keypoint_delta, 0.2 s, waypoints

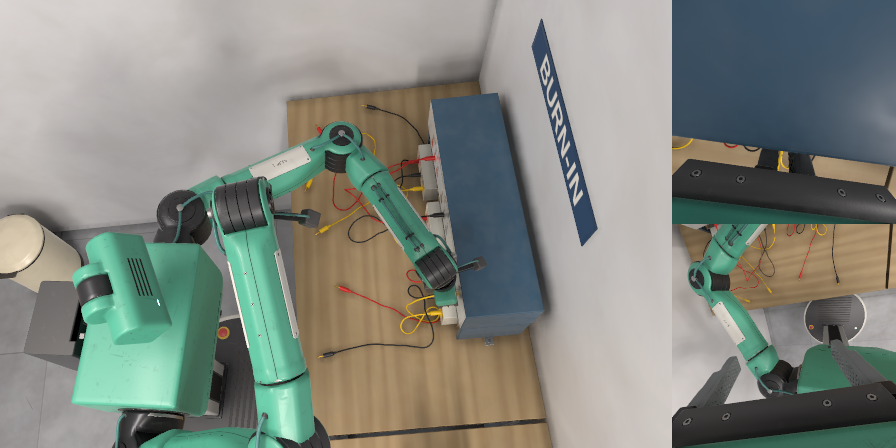R -194 961 403, -2 97 26, 6 26 -96, 110. L 172 1446 412, 23 97 1, 7 -1 -100, 11. Base. Camera 1611, -7 92 39, 100 8 0

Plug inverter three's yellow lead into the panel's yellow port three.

R500500500 L499499500501500482498501516 B500500500
